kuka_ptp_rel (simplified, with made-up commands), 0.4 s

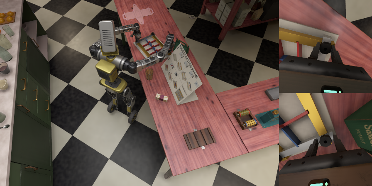R joints 84 35 -78 43 -100 92 -43, 591 -361 999, 0 0 -100, 77 -64 0, 50. L joints 87 5 -87 50 -94 90 -162, 564 36 997, 0 0 -100, 46 89 0, 35. Torso joints 469. Base. Camera -780 -822 2547, 41 27 -87, 50 -87 -3

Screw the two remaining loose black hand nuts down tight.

R: PTP_REL {A1 0.46, A2 0.16, A3 -1.25, A4 0.23, A5 0.95, A6 -0.50, A7 -42.96}
L: GRIP(0.0)
